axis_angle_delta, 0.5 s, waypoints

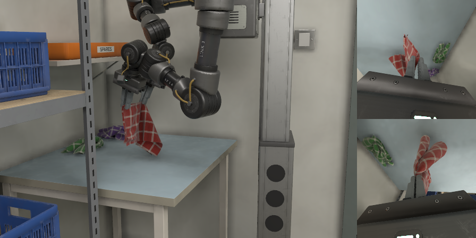R 390 -51 1015, 37 10 -92, -91 26 -34, 2. L 423 65 1015, 28 -26 -92, 90 -26 34, 9. Base. Camera -79 1489 1236, 21 -96 -18, -98 -21 -1

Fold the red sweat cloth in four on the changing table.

right position: 2.1 -1.2 1.4; rotation: -0.05 -0.36 0.93 13.9; gripper: 0.3
left position: -0.3 -0.3 1.4; rotation: -0.16 -0.33 0.93 13.9; gripper: 0.1
base: 0.0 0.0 0.0
